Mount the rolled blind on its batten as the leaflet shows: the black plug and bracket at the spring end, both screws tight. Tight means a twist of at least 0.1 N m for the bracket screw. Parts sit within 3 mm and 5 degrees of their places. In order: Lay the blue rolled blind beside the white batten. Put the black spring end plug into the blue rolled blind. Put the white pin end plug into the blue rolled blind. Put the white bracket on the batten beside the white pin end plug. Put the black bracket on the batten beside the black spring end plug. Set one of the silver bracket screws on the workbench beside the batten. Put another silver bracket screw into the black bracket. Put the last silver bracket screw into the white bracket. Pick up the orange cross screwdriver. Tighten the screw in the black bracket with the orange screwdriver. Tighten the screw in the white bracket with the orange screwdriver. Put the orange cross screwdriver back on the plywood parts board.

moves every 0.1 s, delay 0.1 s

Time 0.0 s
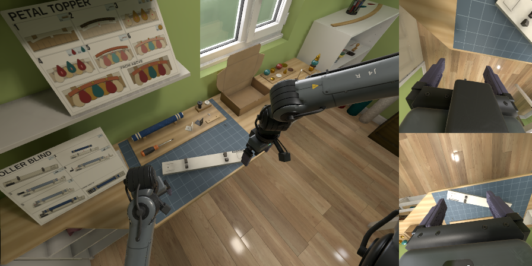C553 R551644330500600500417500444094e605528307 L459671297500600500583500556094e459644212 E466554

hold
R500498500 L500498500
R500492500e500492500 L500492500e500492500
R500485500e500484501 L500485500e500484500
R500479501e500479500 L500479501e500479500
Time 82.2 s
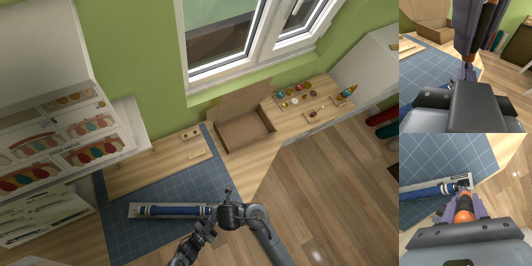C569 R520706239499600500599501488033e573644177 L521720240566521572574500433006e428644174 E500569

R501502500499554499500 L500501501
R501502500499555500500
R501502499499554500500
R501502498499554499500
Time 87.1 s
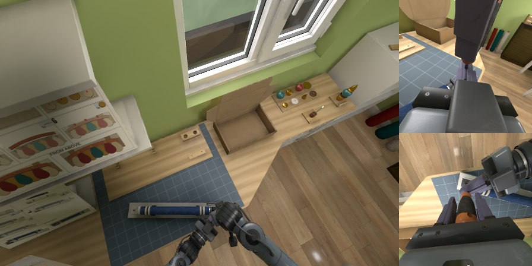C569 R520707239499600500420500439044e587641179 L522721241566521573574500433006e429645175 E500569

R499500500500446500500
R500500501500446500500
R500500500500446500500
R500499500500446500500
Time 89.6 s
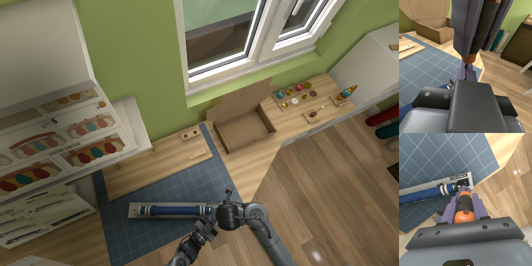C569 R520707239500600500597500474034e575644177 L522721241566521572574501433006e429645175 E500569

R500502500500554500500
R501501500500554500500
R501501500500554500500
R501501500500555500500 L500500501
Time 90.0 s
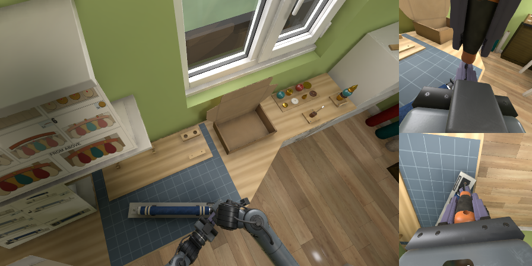C569 R520707239499600500546500411033e581642177 L522721241566521572574501433006e429645175 E500569

R501501500500555499500
R501501500500554499500
R501501499500554499500
R502501500500554500500
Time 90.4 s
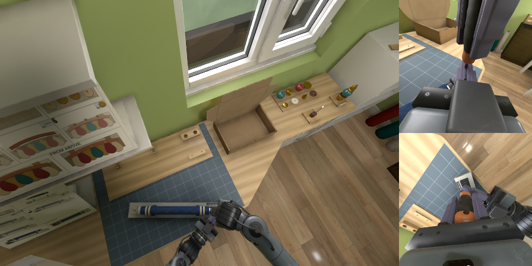C569 R519707239500600500474500404033e585642178 L522721241566521572574501433006e429645175 E500569

R501501499500554499500
R501501500499554499500
R500501499499554499500
R501501499499555500500
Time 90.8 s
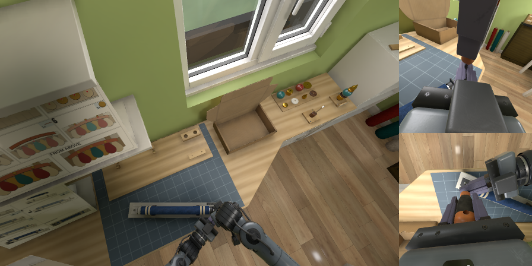C569 R520707239499600501411500454033e589641181 L522721241566521573574501433006e429645175 E500569

R501501498500554499500
R501501498499554499500
R501501499499554500500
R500501498499554499500
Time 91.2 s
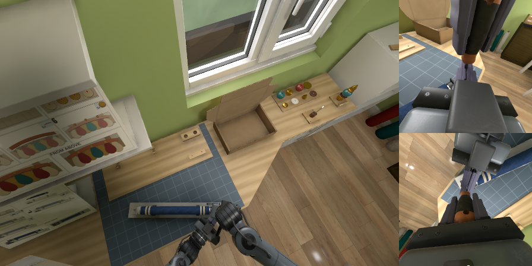C569 R520707239499600500411499546033e590642185 L522721241566521572574500433006e429645175 E500569

R501501499499554500500
R501501498499554499500
R500501499499555500500 L500501500
R500501499499553500500
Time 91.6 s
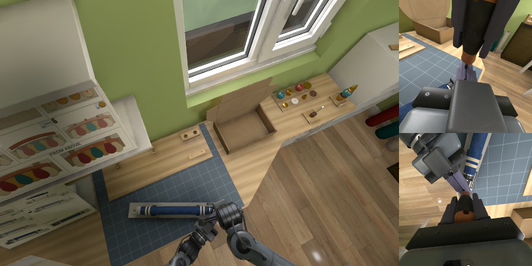C569 R520707239499600501475499597033e589643188 L522721241566521573574500433006e429645175 E500569

R500501498499553499500
R500501499499554500500
R500501499499554500500
R500501499499550500511e497503511
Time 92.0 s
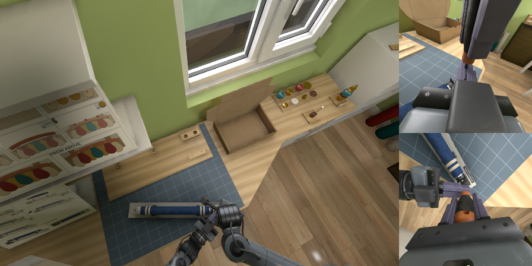C569 R520707239499600501546499589033e588644193 L522721241566521572574500433006e429645175 E500569

R500501499499532500500
R500501499499513500500
R500501499499503500500
hold
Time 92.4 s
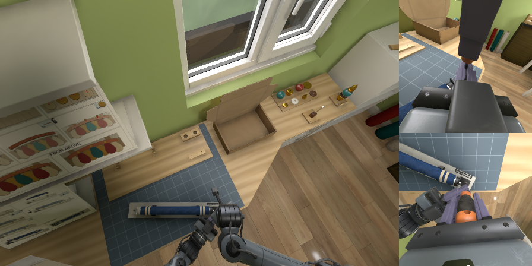C569 R520707239499600500584500555044e587645196 L522721241566521573574500433006e429645175 E500569

hold
hold
hold
hold
R500500500500477500500
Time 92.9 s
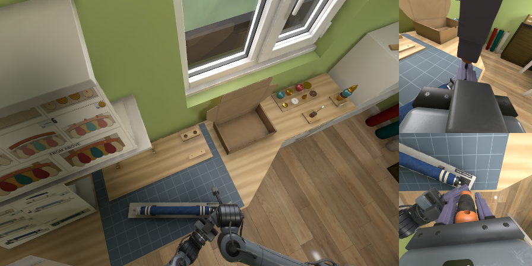C569 R520708239499600500584501555044e587645196 L522721241566521573574500433005e429645175 E500569

R499500500500454500500
R500500500500446500500
R500499500500446500500
R500499500500446500500
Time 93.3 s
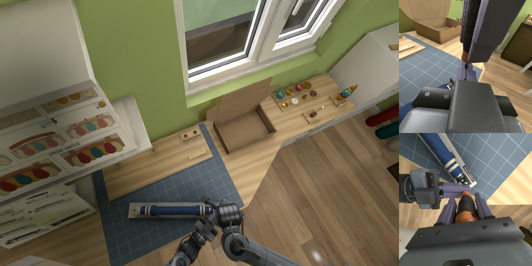C569 R520708239500600500532500595044e588644192 L522721241566521573574500433006e429645175 E500569

R500500500500446501500
R500500500500446501500
R499500499500446500500
R500500501500446500500
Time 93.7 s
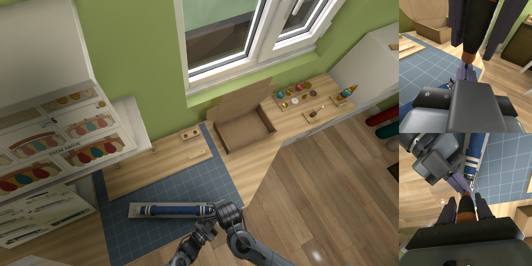C569 R520707239500600500442500582044e590642187 L522721241566521573574500433006e429645175 E500569

R500500501500446501500
R500500499500446501500
R500500499500446500500
R500500500500446500500
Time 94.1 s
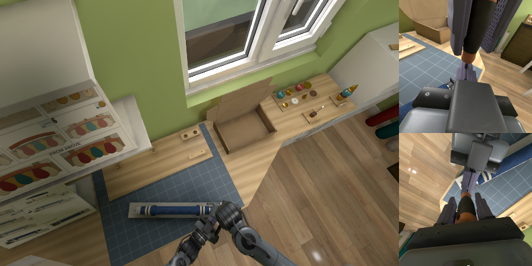C569 R520707239500600500402500522044e589642183 L522721241566521573574500433005e429645175 E500569

R500499501500447500500
R500499500500446500500
R500500500500446500500
R499500500500446500500
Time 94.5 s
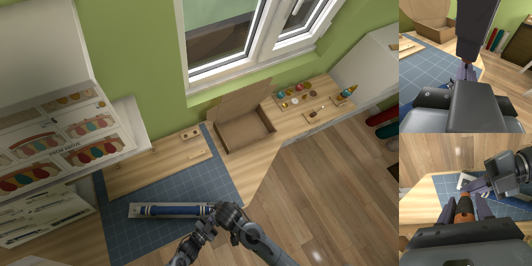C569 R520707239500600500425500434044e588641180 L522721241566521573574500433005e429645175 E500569

R500500500500446500500
R500500500499446500500
R500500500499447500500
R499500500500446501500
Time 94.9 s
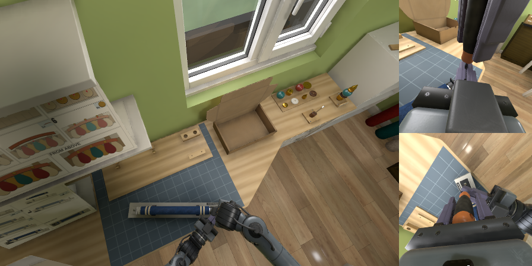C569 R520707239500600500488500401044e585642178 L522721241566521573574500433005e429645175 E500569

R500500500500446500500
R500500500500446500500
R500500500500446500500
R500500499500446500500
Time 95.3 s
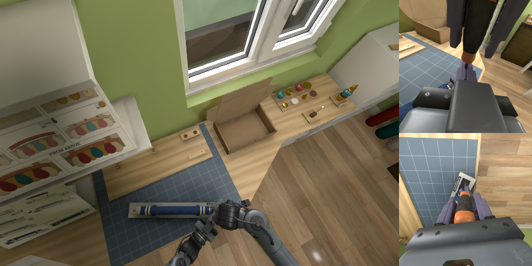C569 R520707239500600500573500432044e579643177 L522721241566521573574500433005e429645175 E500569

R500500500500446500500e481505501
R500500501500447500500
R500500501500450500500e487502500
R500500500500469500500
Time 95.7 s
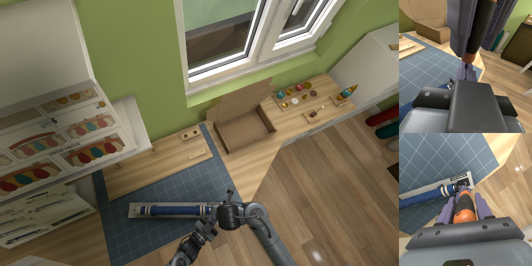C569 R520707239500600500600500507044e573645178 L522721241566521573574500433005e429645175 E500569

R500500499500490500500
R500500500
R500500500500500500483
hold
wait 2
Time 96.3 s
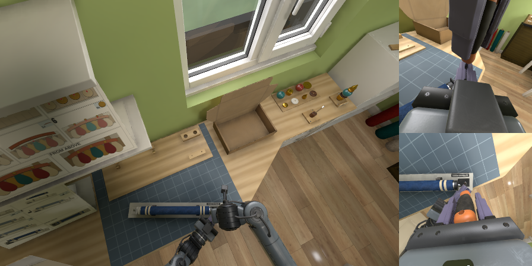C569 R520707239500600500599500516044e573645178 L522721241566521573574500433005e429645175 E500569

hold
hold
R500500500500504500500
R500500500500524500492
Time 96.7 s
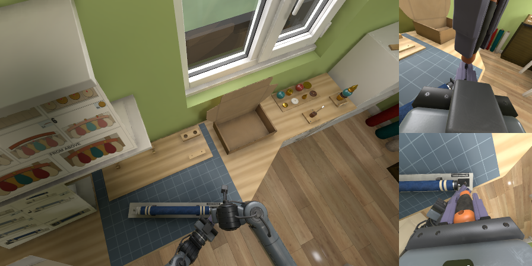C569 R520707239500600500599500514033e573645178 L522721241566521573574500433006e429645175 E500569

R500501500499544500500
R500501500499552500500
R500501500500554500500
R500502500500554500500
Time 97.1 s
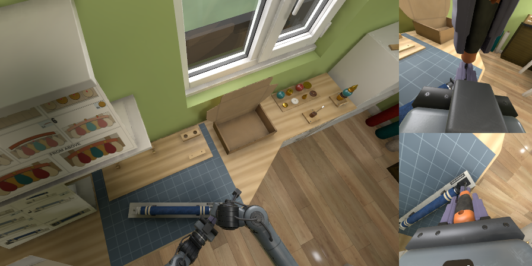C569 R520707239500600500588500452033e576644177 L522721241566521572574500433006e429645175 E500569

R500502500500555499500
R501502500500554499500
R501502499500555500500
R502502499500555500500
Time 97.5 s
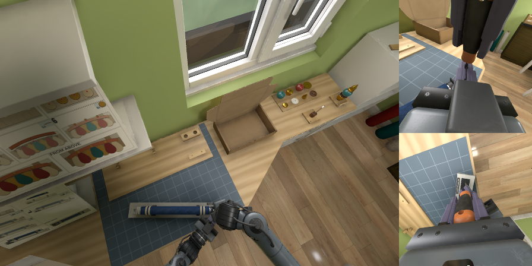C569 R520707239500600500523500403033e582642178 L522721241566521572574501433006e429645175 E500569

R501502499500554499500
R501502500499554500500
R501502499499554499500
R501502499499555500500
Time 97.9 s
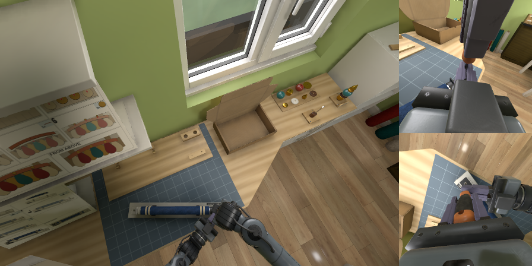C569 R520707239500600500434500425033e587641180 L522721241566521572574501433006e429645175 E500569

R501502498499554500500
R500502498500555499500
R501502499499554500500
R501502498499554500500
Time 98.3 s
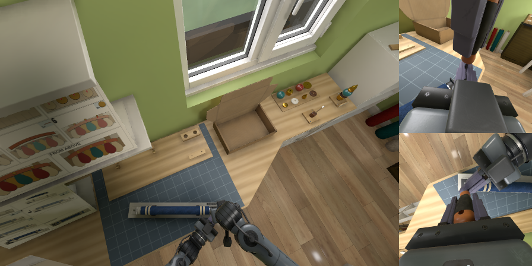C569 R520707239500600501401500488033e589641181 L522721241566521572574501433006e429645175 E500569

R500502498500555500500
R500502498499554500500 L500501501
R500502499499554500500
R500502499499554500500
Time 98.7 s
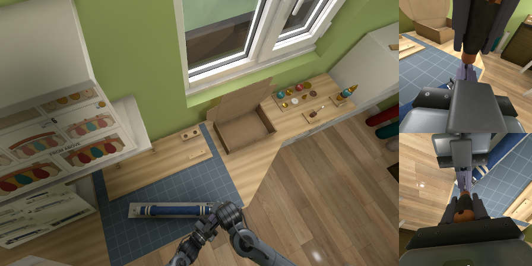C569 R520707239499600501425499566033e590642185 L522721241566521573574500433006e429645175 E500569

R500502499499554500500
R500502498499554500500
R500502499499555500500
R500502499499554500500
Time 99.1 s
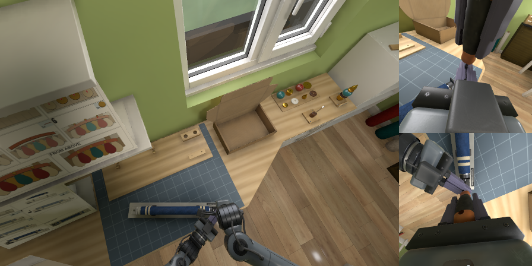C569 R520707239499600501499499600033e589643189 L522722241566521573574500433006e429645175 E500569

R499502499499554500500
R500502499499555500500e495504511
R499502500499550500511e496503509 L500500499501500500500
R499502499499533499500
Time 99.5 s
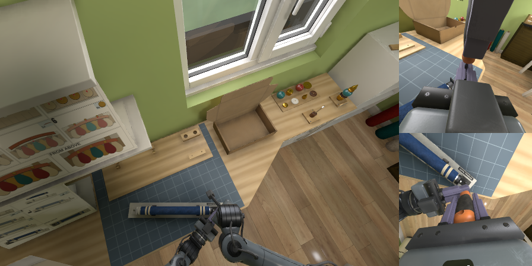C569 R520707239499600500579500562033e588645196 L522721241565521573574500433006e429645175 E500569

R499502500499514499500
hold
hold
R500500500500500500500
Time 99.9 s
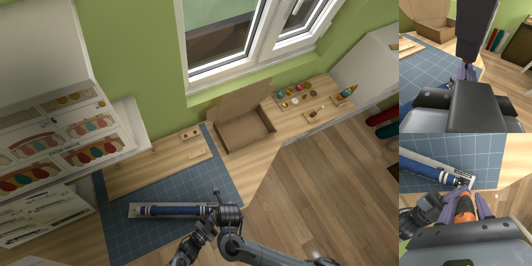C569 R520708239500600500586500551044e587645198 L522721241565520573574501433006e429645175 E500569

hold
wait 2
R500500500500476500500
R500500500500453500500
R500500499500446501500
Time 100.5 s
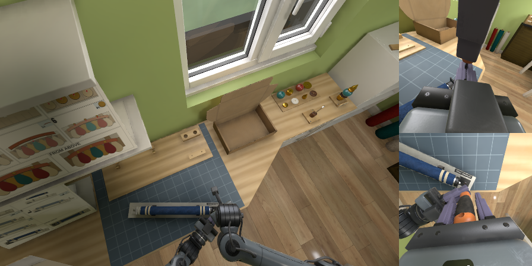C569 R520708239500600500570500571044e588645195 L522721241565521573574501433005e429645175 E500569

R499499500500446501500
R499499499500446500500
R501500501500446500500
R501500500500446501500
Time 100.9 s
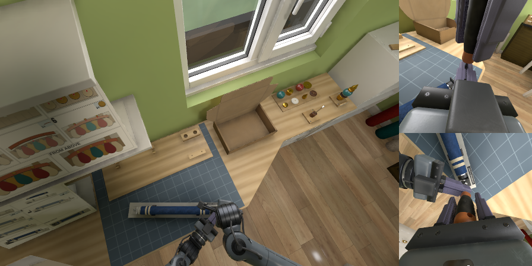C569 R520708239500600500494500600044e590643189 L522721241565521573574501433005e429645175 E500569

R499500499500446501500
R499500500500447500500
R500500501500446500500
R501500500500446500500
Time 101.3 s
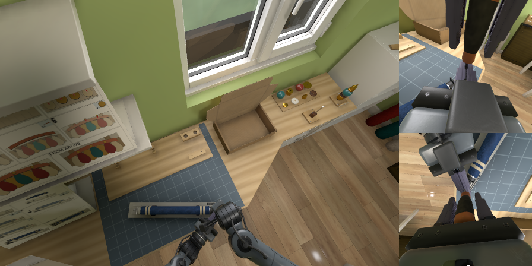C569 R520708239500600500422500563044e590642185 L522721241565521573574501433005e429645175 E500569

R500500499500446501500
R500500500500446501500
R500500500500447500500
R500499500500447500500
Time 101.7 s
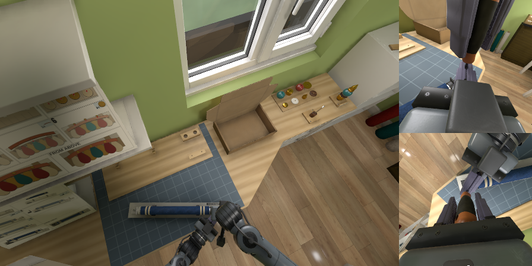C569 R520708239500600500401500484044e589641181 L522721241565520573574501433005e429645175 E500569

R500499500500446500500
R500500500500446500500
R500500500500446500500
R499500500500446500500
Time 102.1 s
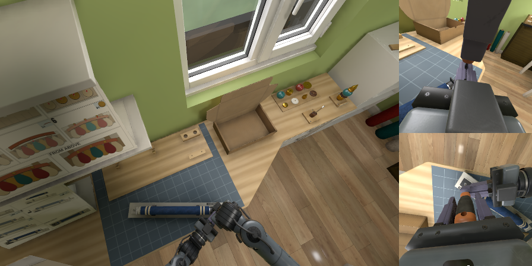C569 R520707239500600500446500416044e586641179 L522721241565521573574501433005e429645175 E500569

R500500500500446500500
R500500500500446500500
R500500500500446500500
R500500500500446500500
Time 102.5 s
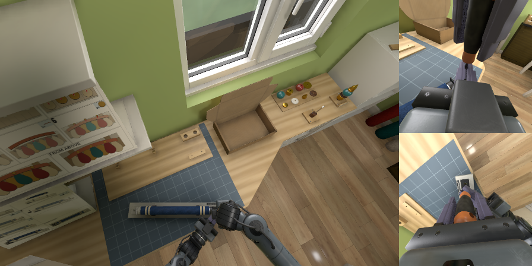C569 R520707239500600500516500401044e583642178 L522721241565521573574501433005e429645175 E500569

R500500500500446500500
R500500500500446500500
R500500500500446500500
R500500500500446500500
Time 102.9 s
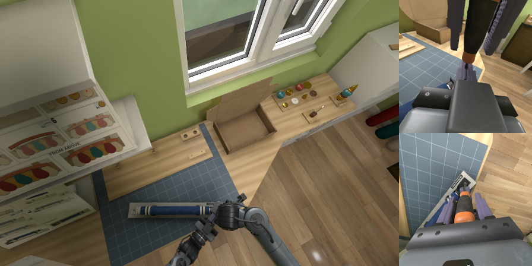C569 R520707239500600500589500455044e577644178 L522721241565521573574501433005e429645175 E500569

R500500500500450500500
R500500500500470500500e491501500
R500500501500490500500
hold
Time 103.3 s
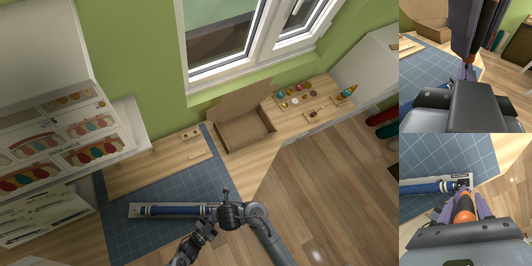C569 R520707239499600500599500511044e573645178 L522721241565520573574501433005e429645175 E500569

R499500500500501500483
hold
hold
hold
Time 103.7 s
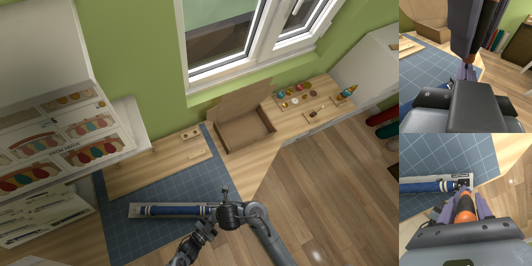C569 R520707239499600500599500512044e573645179 L522721241565521573574501433005e429645175 E500569

hold
hold
R500500500500503500500
R500500500499523500492
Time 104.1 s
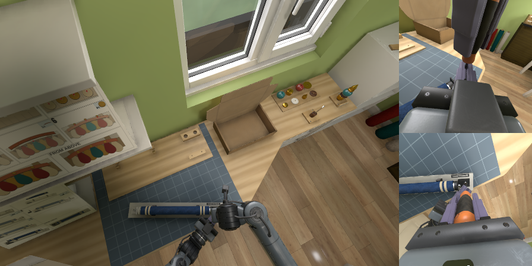C569 R520707239499600500599500511033e573645179 L522721241565521573574501433005e429645175 E500569

R500501500499544500500
R501501499500552499500 L500500500
R501501500500554500500
R501502500499554500500
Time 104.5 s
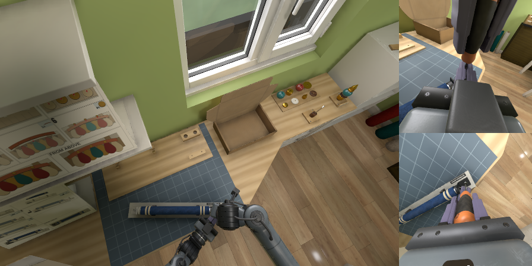C569 R520707239499600501586501449033e579643178 L522721241566521573574501433006e429645175 E500569

R500502499499555499500
R501502499499554499500
R501502499499554500500
R501502499499555499500
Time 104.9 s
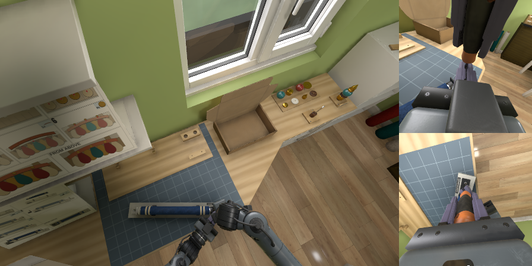C569 R520707239499600501530501404033e583642178 L522721241566521573574500433006e429645175 E500569

R501502499499554500500
R501502499499555500500
R501502499499554500500
R500502498499554499500
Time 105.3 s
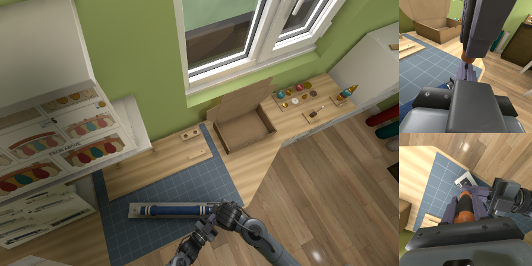C569 R520707239499600501448500415033e587641178 L522721241566520573574501433006e429645175 E500569

R500502499499554500500
R500502498499554500500
R500502499499555500500
R500502499499554500500
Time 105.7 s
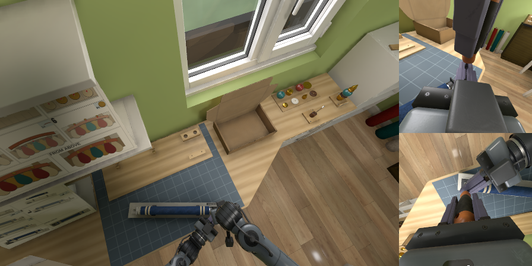C569 R520708239500600501400500492033e590641183 L522721241566520573574501433006e429645175 E500569

R500502499499554500500 L500501500
R500502499499554500500
R500502499499554500500
R500502498500554500500
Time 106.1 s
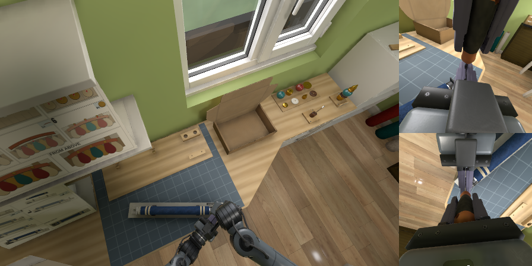C569 R520708239500600500427500568033e590642186 L522722241565520573574500433006e430645175 E500569

R500502498500554500500
R500502499499554500500
R499502499499554500500
R500502499499555500500
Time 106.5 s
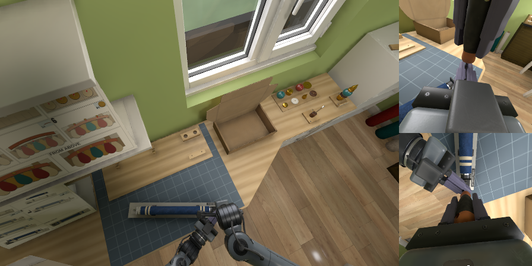C569 R520708239500600500502500600033e589644191 L522722241565520573574501433006e430645175 E500569

R500502499500554500500
R500502499500554500500e494503508
R500502500499551500511e494502503
R500502500500533500500
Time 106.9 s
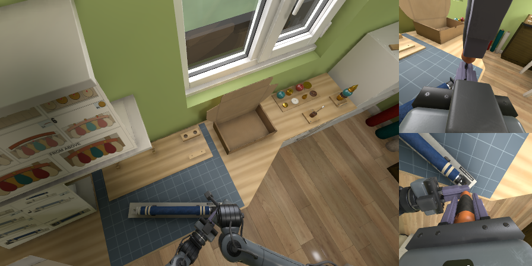C569 R520708239499600500568500573033e587645195 L522722241565521573574501433006e430645175 E500569

R500502499500514500500
hold
hold
hold
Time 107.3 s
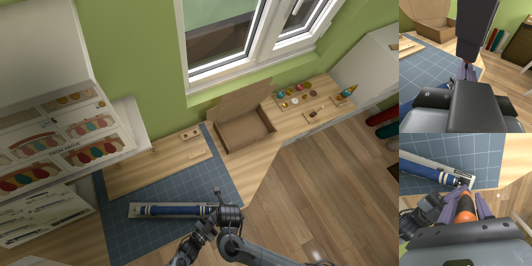C569 R520708239500600500588500548044e586645195 L522722241565521573574501433005e430645175 E500569

hold
hold
R500500501500477500500
R500500501500453500500
R500500499500446500500
